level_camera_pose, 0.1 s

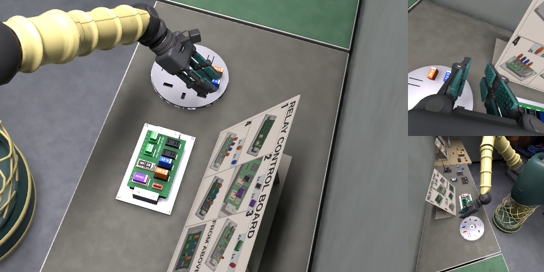R 109 1183 822, 72 67 -20, -26 -1 -96, 30. Camera 1296, 7 87 49, 100 -8 0
R527796456572567480474499404030

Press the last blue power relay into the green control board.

R531799463573566481474500403030
